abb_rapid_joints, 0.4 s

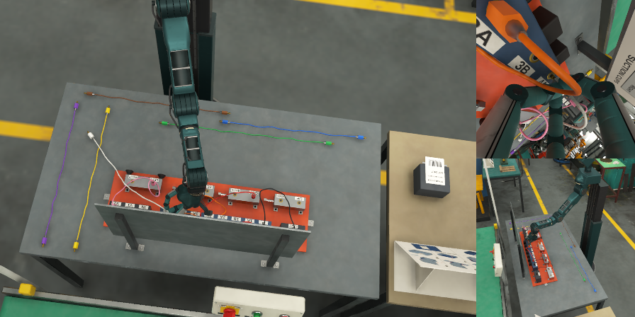R joints -17 42 52 -3 -93 75, 638 60 101, 37 -58 -73, 36 -63 68, 2, tips 0 2 146, 11 7 152, -11 6 152. Torso joints 775. Base. Camera 1169 254 1927, -39 1 -92, -12 99 6
MoveAbsJ [-16.6,42.5,52.4,-2.7,-92.8,75.3], vmax, fine, tool0;
g_MoveTo 1.9;
Set_thumb [0.0,2.3,146.0];
Set_index [11.4,6.6,151.8];
Set_middle [-10.6,6.1,152.3];
Set_torso [775.1];
Set_base [0.0,0.0,0.0];

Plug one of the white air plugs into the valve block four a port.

MoveAbsJ [-17.5,42.1,52.2,-5.0,-91.4,76.1], vmax, fine, tool0;
g_MoveTo 21.2;
Set_thumb [0.0,13.9,137.2];
Set_index [-17.4,-10.3,128.8];
Set_middle [19.5,-10.9,128.0];
Set_base [-0.1,0.0,0.0];
